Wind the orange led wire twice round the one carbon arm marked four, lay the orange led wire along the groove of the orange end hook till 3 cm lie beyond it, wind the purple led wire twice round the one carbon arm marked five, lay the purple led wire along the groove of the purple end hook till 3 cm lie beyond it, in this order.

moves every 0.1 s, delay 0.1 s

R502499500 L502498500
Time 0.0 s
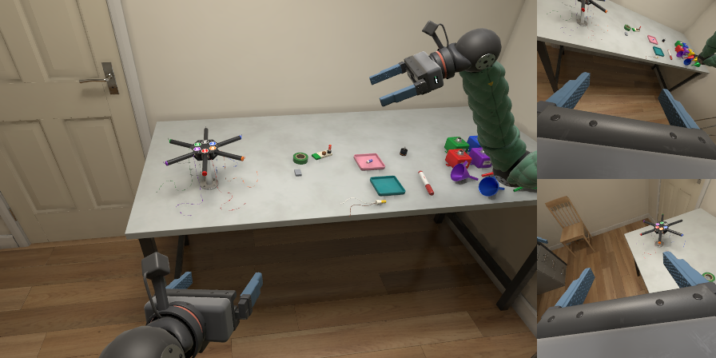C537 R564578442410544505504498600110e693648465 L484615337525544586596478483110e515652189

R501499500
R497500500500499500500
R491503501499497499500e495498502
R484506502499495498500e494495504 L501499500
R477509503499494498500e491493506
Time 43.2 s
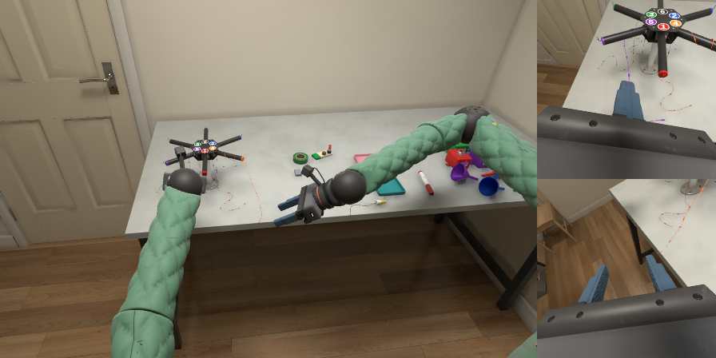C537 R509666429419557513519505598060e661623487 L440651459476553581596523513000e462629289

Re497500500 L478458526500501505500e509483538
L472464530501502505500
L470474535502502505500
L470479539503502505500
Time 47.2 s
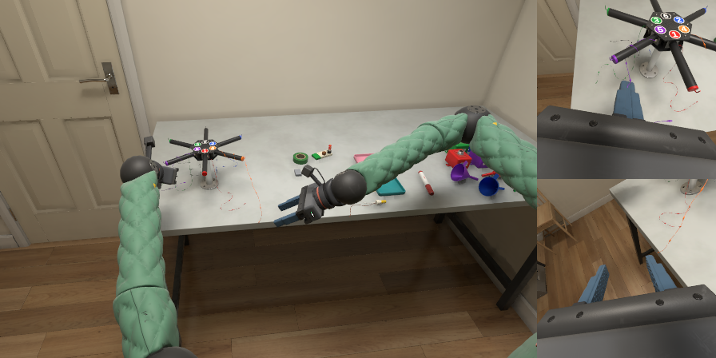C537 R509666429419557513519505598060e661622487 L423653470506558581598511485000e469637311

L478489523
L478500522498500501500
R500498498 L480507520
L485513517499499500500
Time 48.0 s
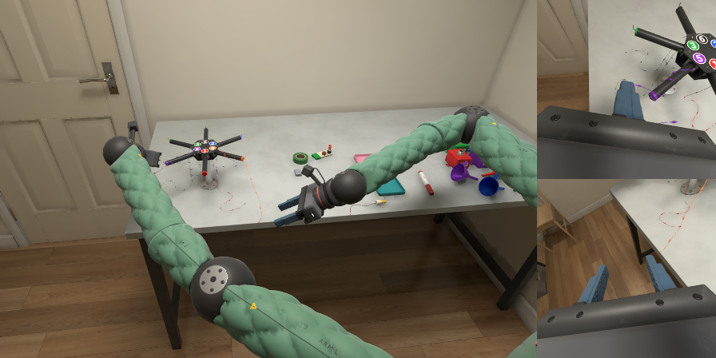C537 R509666429419557513519505598060e661622487 L409657485507562578598509484000e485631342

L498505480501499499500
L500503480501500499500
L504503486501501499500
L506508494501501498500
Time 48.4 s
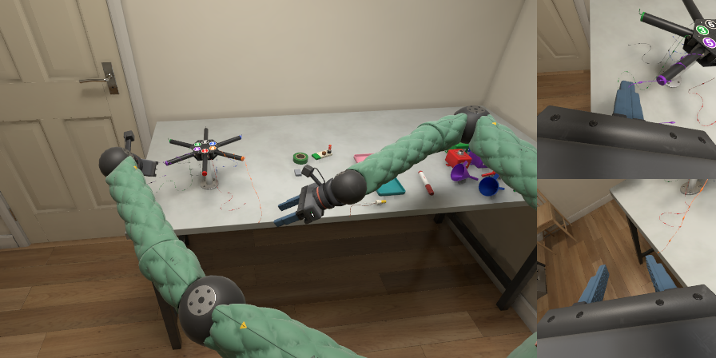C537 R509666429419557513519505598060e661622487 L407661480507561579599508485000e480636334

R501499500 L507513503
R501499500 L511514514501500499500
L512513518501500499500
L509507511
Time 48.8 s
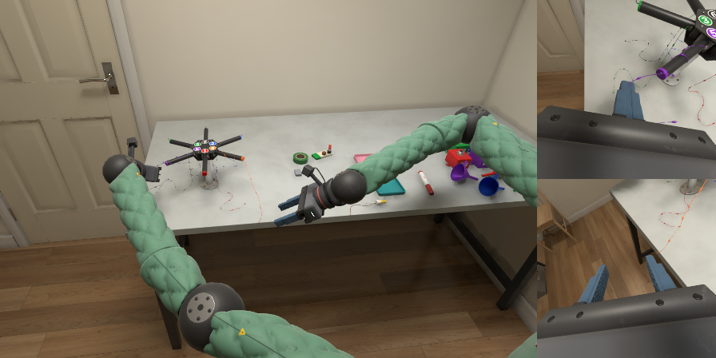C537 R509666430419557513519505598060e662622487 L410668483510560580599506484000e483639338

hold
R500498498 L501497495
hold
hold
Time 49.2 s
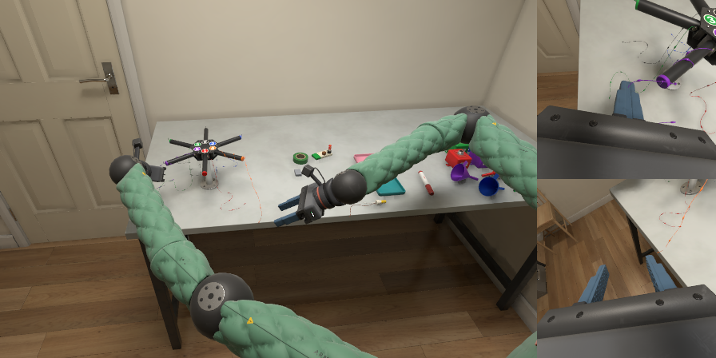C537 R509666429419557513519505598060e661622487 L411670485510559580599505484000e484639339

L503498497500500500516
hold
hold
hold
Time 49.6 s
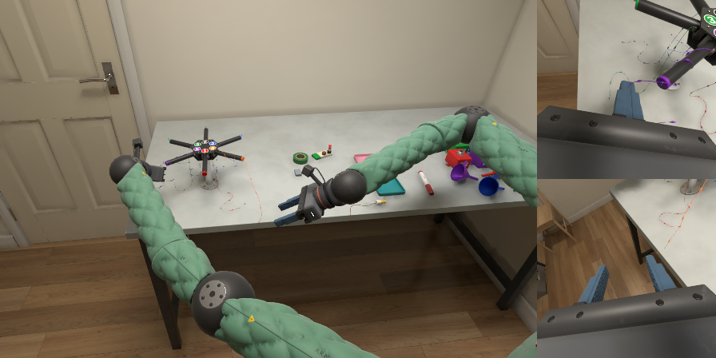C537 R509666430419557513519505598060e662622487 L411670485510560580599505484005e484639340

L502496494
L500493489501500500500
L496490482
L493486475502500499500
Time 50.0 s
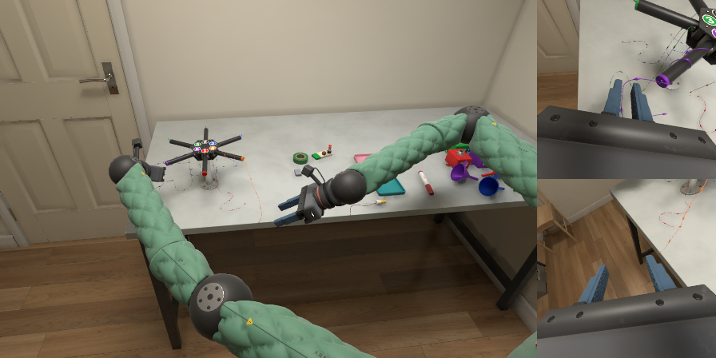C537 R509666429419557513519505598060e661622487 L411669484510559580599505484016e483640338

L492483470
L490481465502500499500
L488480461502500499500
L485484458
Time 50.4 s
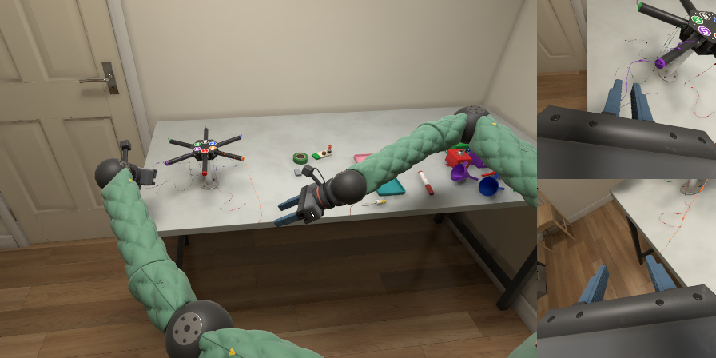C537 R509666429419557513519505598060e662622487 L406662471511557581599504484016e472641319

L484486459502501499540
L487484465505501498540
L491483474507500498540
R501499500 L495489485505500499540
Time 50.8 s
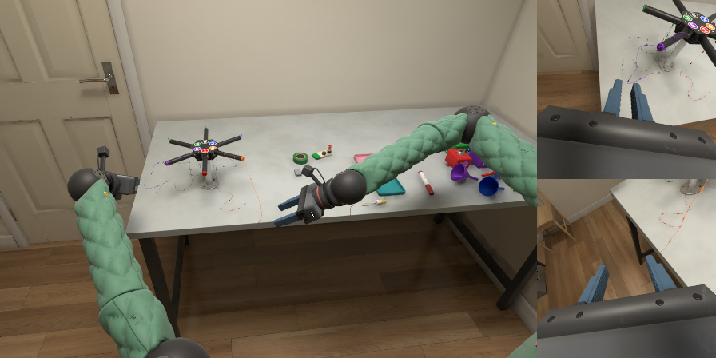C537 R509666429419557513519505598060e661623487 L400656455512553584599503484029e467643305

L499495495502501500521
hold
L502498500
hold
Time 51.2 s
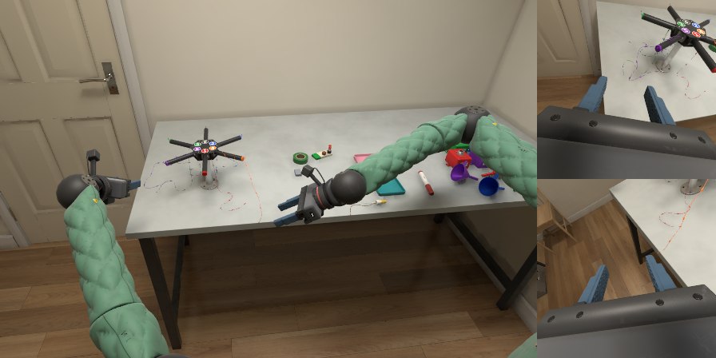C537 R509666429419557513519505598060e661623487 L399655453513550586599504483060e467644304

hold
R501498499 L501497499
hold
hold
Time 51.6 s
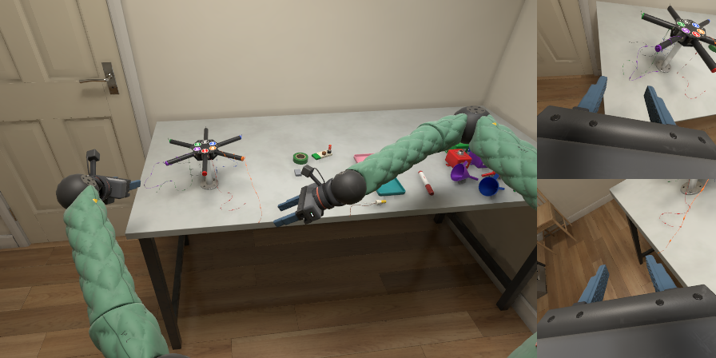C537 R509666429419557513519505598060e661623487 L399654453513550586599504483060e467644304

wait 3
L502498499
hold
hold
L501498499
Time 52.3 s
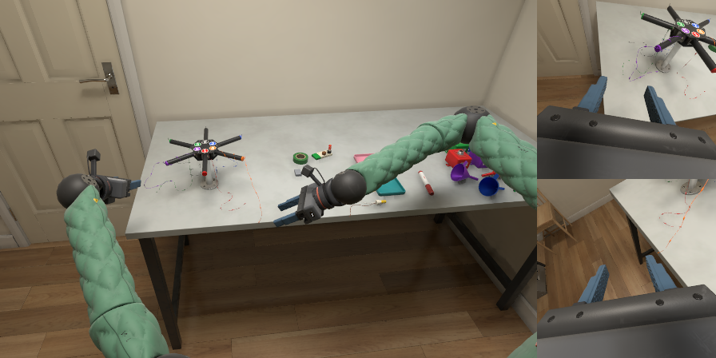C537 R509666429419557513519505598060e661623487 L399654453513550586599504483060e467644304

hold
hold
hold
hold
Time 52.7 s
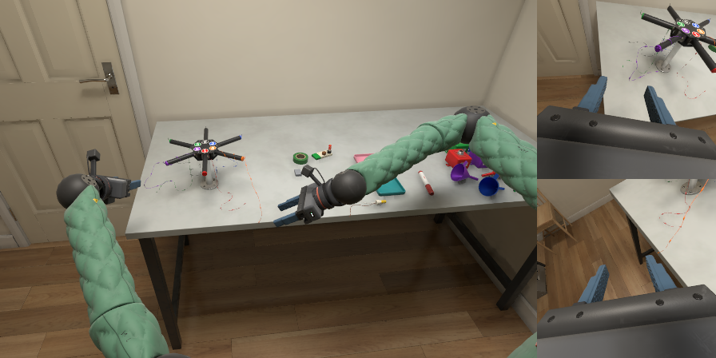C537 R509666429419557513519505598060e661623487 L399655453513550586599504483060e467644304

done
